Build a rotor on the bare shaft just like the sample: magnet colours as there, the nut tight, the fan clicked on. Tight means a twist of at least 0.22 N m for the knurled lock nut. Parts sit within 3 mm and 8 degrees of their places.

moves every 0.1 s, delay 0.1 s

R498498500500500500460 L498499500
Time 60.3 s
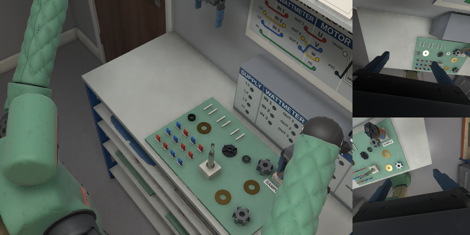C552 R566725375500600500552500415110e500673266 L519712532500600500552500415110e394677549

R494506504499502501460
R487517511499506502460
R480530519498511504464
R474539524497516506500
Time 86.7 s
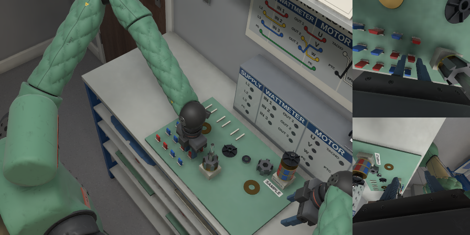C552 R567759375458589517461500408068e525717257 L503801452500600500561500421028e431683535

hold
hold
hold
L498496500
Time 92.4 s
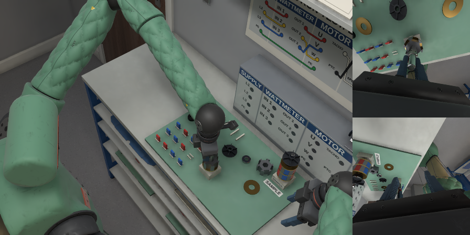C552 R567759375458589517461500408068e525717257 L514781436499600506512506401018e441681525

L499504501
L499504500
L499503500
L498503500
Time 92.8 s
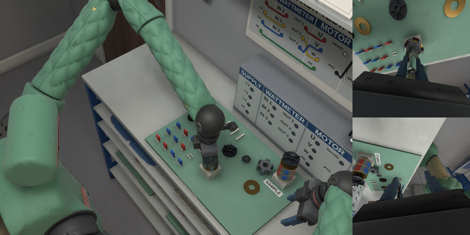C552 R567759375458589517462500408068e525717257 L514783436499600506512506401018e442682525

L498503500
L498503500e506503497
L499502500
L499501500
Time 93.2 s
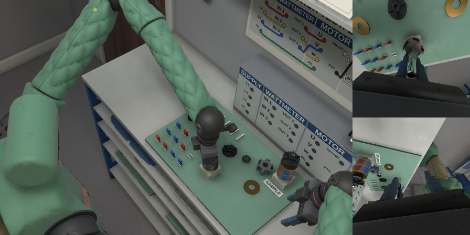C552 R567759375458589517461500408068e525717257 L514785436499600506512506401018e442682525

hold
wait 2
L498498501500500500510
hold
hold
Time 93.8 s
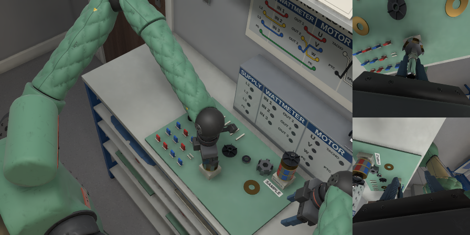C552 R567759375458589517461500408068e525717257 L514786436499600506512506401019e442682525

hold
L497495500
L492489500500498499500
L483488504499492499500
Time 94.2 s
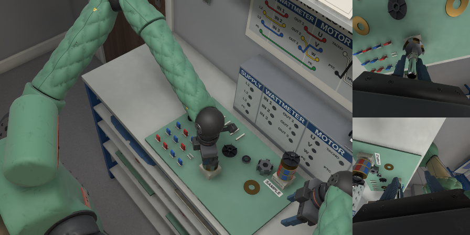C552 R567759375458589517461500408068e525717257 L514785436499600506512506401028e442682525

L471495510498484499500e481493511
L462508516497476499500e477494514
L457520519497468499500e475495515
L464528517497470499500e484499511
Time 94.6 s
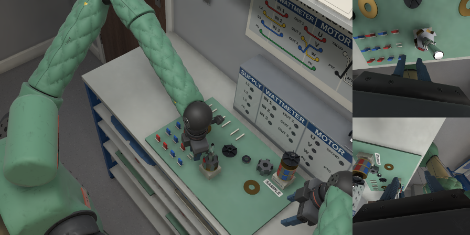C552 R567759375458589517461500408068e525717257 L504784440500600504533503406028e433677529

L479527509498480499500e498503504
L491521504499489500500e507506501
L496510501e508506500
hold
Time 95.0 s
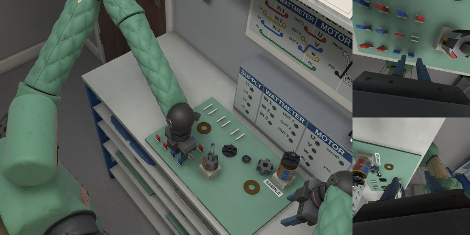C552 R567759375458589517461500408068e525717257 L494795444500600500561500421028e428677532

L498498500
hold
L499503500
L499509500500501500500
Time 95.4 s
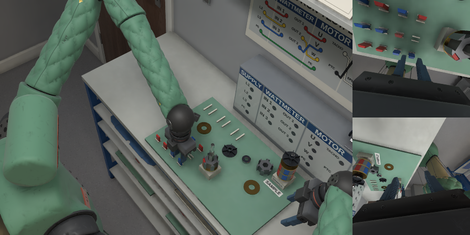C552 R567759375458589517462500408068e525717257 L494796444500600500562500421028e428677532

L499512500
L499510501
L499506500
hold
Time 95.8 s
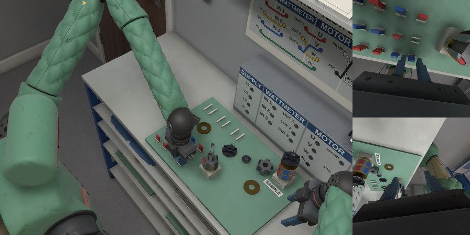C552 R567760375458589517461500408068e525717257 L494801445500600500561501421028e431679532

hold
hold
L499499500499501499488
hold
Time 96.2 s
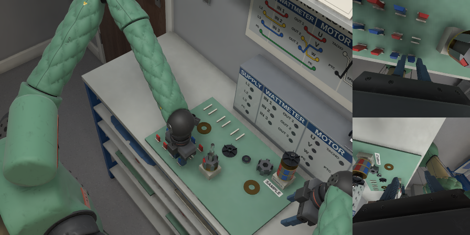C552 R567759375458589517461500408068e525717257 L494801444500600500561500421028e432679532

L498499501500500500500
hold
hold
hold
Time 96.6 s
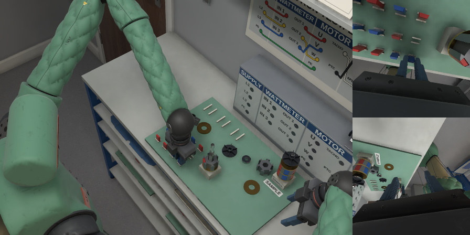C552 R567759375458589517461500408068e525717257 L494801444500600500561500421018e431680532

L499493500e502499498
L499483499500498500500e497494497
L502471491500493500500e497489492
L507461479500486500500e501482481
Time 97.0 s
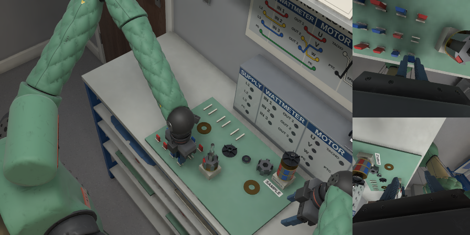C552 R567759375458589517461500408068e525717257 L494795443500600500564500423018e429676531

L516459471500481500500e509478470
L527461467500477500500e517479463
L537469474500476500500e522486465
L543479487500478500500e523495472
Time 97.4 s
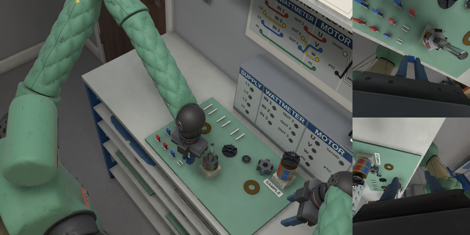C552 R567759375458589517462500408068e525717257 L505779430500600500585501447018e433666517

L539489499500483499500
L526500507500490499500
L513505507500495499500
L504504504
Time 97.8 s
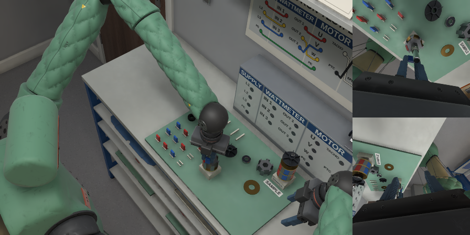C552 R567759375458589517462500408068e525717257 L517778431500600500593500462018e438667512

L500502501
L499501500
L499501500
L499501500
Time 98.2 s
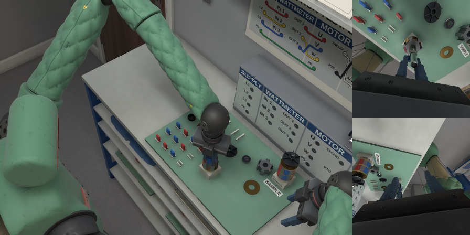C552 R567759375458589517461500408068e525717257 L518779431500600501593500462018e438667512

L498500501
hold
hold
hold
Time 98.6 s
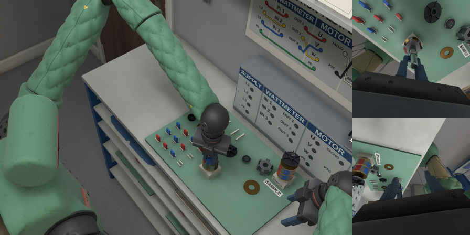C552 R567759375458589517461500408068e525717257 L518780431500600500593500462018e438667512

hold
L499500500
L499501500
L498502500
L498502500
L498502500
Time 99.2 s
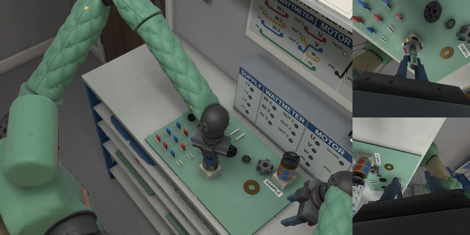C552 R567759375458589517461500408068e525717257 L518781431500600501593500462018e439668512

L499503500
L499504500
L498504500
L498504500e507504498
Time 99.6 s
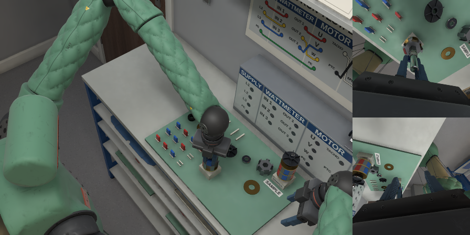C552 R567759375458589517461500408068e525717257 L518783431500600501593500462018e440668512

L498504500e508504497
L498504500e508505498
L499504500e508506500
Le507506500
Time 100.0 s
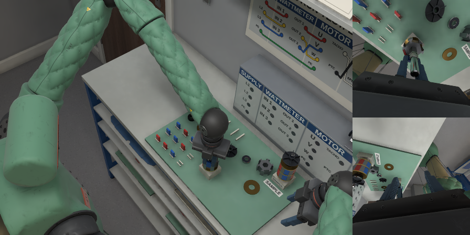C552 R567759375458589517461500408068e525717257 L518785431500600501593500462018e441669511

hold
hold
hold
L498499500500500500510
hold
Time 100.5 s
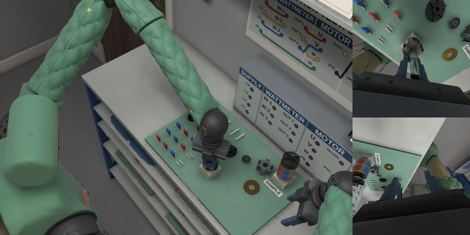C552 R567759375458589517461500408068e525717257 L518786431500600500593500462018e441669511

hold
L499498501
L498495500
L496489497
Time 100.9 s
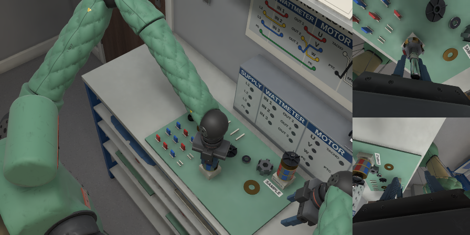C552 R567759375458589517461500408068e525717257 L518786431500600501593500462028e441669512

L487484499
L474483505
L465483515500503500500e474494518
L462483525499510500500e468499529
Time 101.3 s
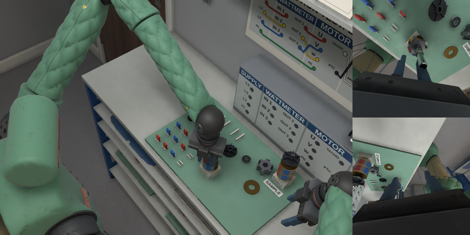C552 R567759375458589517462500408068e525717257 L511780432500600501592500462028e432665516

L470487533499516500500e471509536
L485493536500521500500e482520537
L502503536501525501500e496529533
L517512536501529501500e508536530
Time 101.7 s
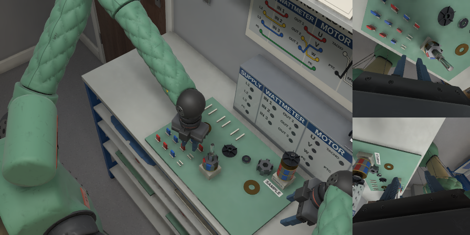C552 R567759375458589517461500408068e525717257 L502776446501600500580499440028e421671531

L523524532500524500500e517536523
L523534525500514500500e523532514
L516536515e525525505
L508532507501501500500e522520501
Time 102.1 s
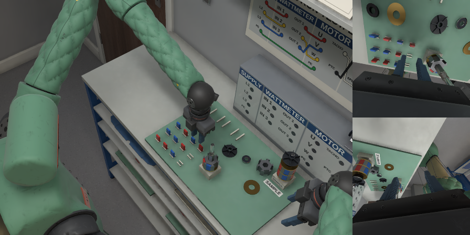C552 R567760375458589517461500408068e525717257 L511788458500600500560500420028e428683538

L502522502e516513500
L499510501500500499500e510508500
Le505504500
hold
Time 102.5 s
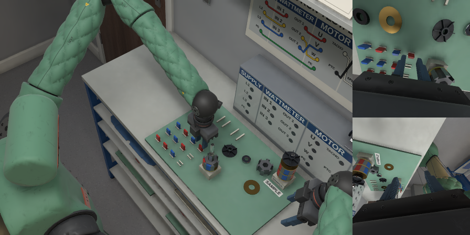C552 R567759375458589517462500408068e525717257 L513796459500600500559500420028e430685538

hold
L499505500500499500500
L499512500500498500500
L499513500
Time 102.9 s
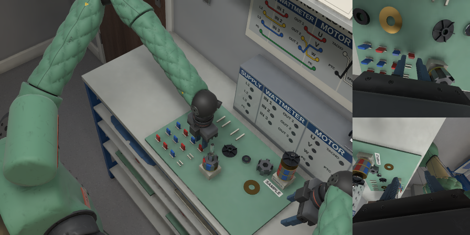C552 R567759375458589517461500408068e525717257 L513796459500600500560500420028e431686538

L499508500
L498503500
hold
hold
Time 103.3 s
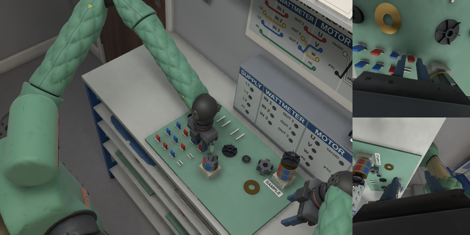C552 R567759375458589517461500408068e525717257 L513801459500600500561500421028e433688538

L499499501
hold
hold
hold
L499499500
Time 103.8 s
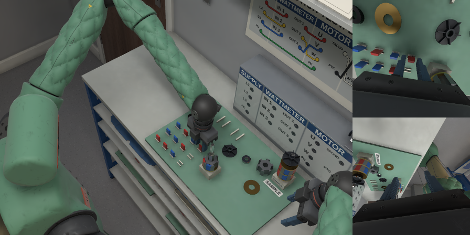C552 R567759375458589517461500408068e525717257 L513801459500600500561500421028e433688538

hold
hold
hold
L499499501500500500488
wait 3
L499493500500499500500
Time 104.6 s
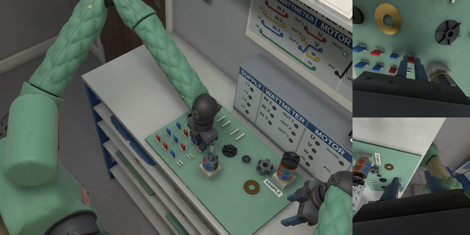C552 R567759375458589517461500408068e525717257 L513801459500600500561500421018e433688538

L500484500500498500500e500496497
L506474498500492500500e500490492
L516466496500483499500e504486486
L527460492500473499500e511482477
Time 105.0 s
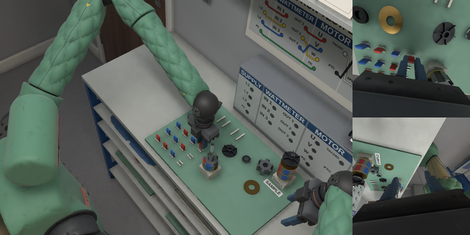C552 R567759375458589517461500408068e525717257 L515794459500600500567500426018e431683535

L535456486500463500500e517477466
L538455479500456500500e521473456
L535455471500453500500e521470449
L524462466500456500500e517472449
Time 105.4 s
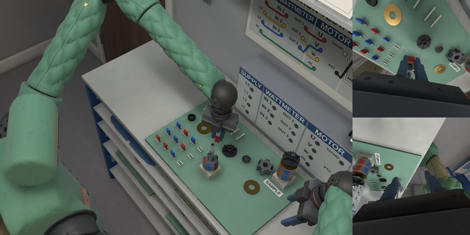C552 R567760375458589517462500408068e525717257 L530776451500600500596500472018e436670518

L512469462500460499500e513474450
L497482465500466499500e508478458
L486494469500471499500e504481465
L479508477500475499500e503486472
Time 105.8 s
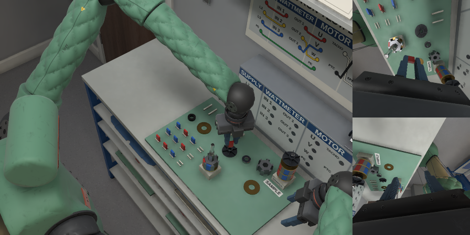C552 R567759375458589517462500408068e525717257 L533766436500600500596500528018e436658500

L476521486500477500500e503490477
L478526495499480500500e505495482
L484525502499485500500
L490519505500491500500
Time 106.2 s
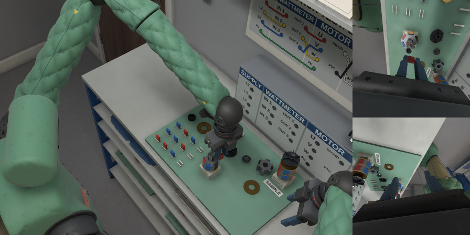C552 R567759375458589517461500408068e525717257 L526774431500600500584500554018e435654494

L494511504500496500500
L497504501
L498501500
L499500500
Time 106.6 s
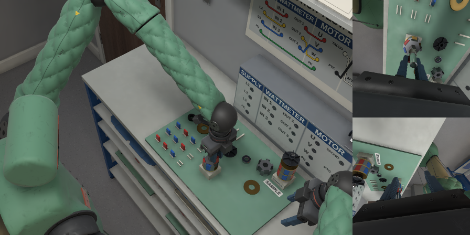C552 R567759375458589517461500408068e525717257 L523780432500600500579500561018e436654493

hold
hold
L498499500
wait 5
L498500501
L498501501
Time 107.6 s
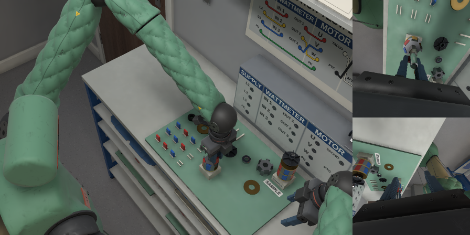C552 R567759375458589517461500408068e525717257 L523780432500600500579500561018e436654493

L498501501
L499501500
L499502500
L499504500
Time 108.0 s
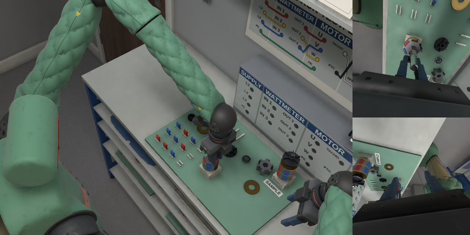C552 R567759375458589517461500408068e525717257 L523781432500600500579500561018e437654493

L498504501
L498504501
L499504500
L499504500
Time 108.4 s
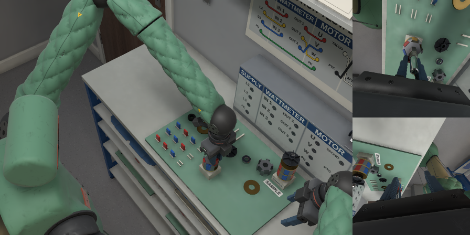C552 R567759375458589517461500408068e525717257 L523783432500600500579500561018e438655493

L499504500
L498504500
hold
L499499501
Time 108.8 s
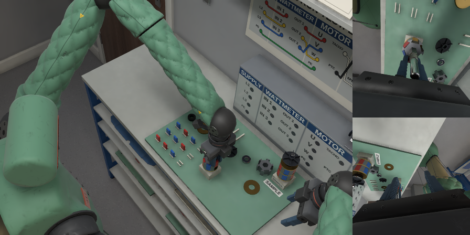C552 R567759375458589517461500408068e525717257 L523786432500600500579500561018e439656492

L499498501
hold
L498499500500499500510
hold
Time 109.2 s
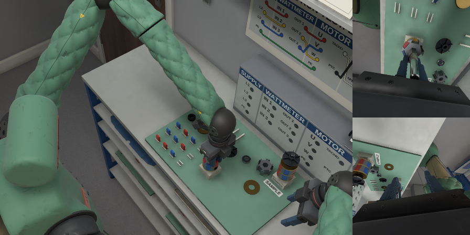C552 R567759375458589517461500408068e525717257 L523786432500600500579500561018e439656492

hold
L499498501
L499496500500501500500
L501488497500503500500
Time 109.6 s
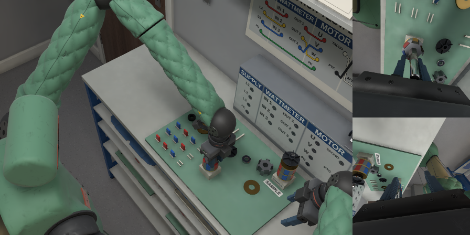C552 R567759375458589517461500408068e525717257 L523786432500600500579500561028e439656492

L504476494500506499500e501501500
L507460491500513499500e498501504
L507450490500521500500e498504511
L505448495500525500500e497507518
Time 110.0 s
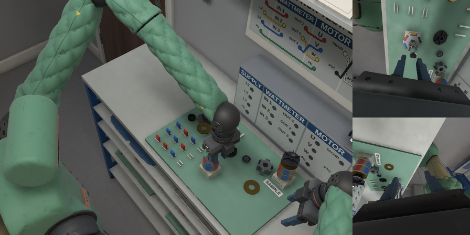C552 R567759375458589517461500408068e525717257 L526771429500600500589500546028e435655495

L501454504500526500500e496509522
L495468514500523500500e495510526
L489486522500520500500e495513528
L482503531500525500500e494519538
